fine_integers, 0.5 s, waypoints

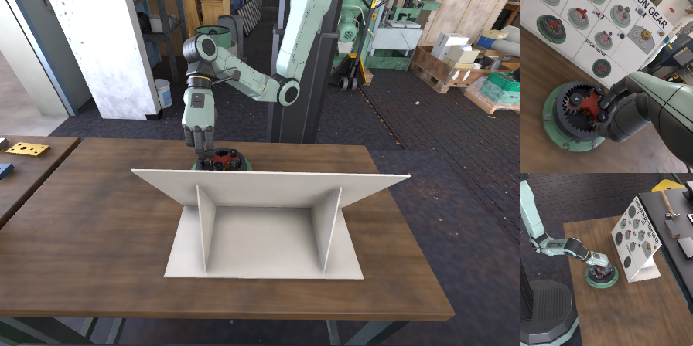R 449 -274 78, 0 -1 -100, 100 9 0, 34, tips 19 30 149, 30 82 150, 8 83 150, -13 48 80. Base. Camera 1006 -88 511, -74 -5 -68, -9 99 4
44879,-27448,7758,21171,23160,-65,3371,1936,2968,14863,3036,8221,14970,812,8277,14968,-1347,4838,7960,0,0,0

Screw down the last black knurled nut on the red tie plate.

44882,-27467,7462,21169,23147,-67,2456,1934,3446,14856,3036,7821,14970,812,7778,14968,-1345,4838,7972,-7,0,0
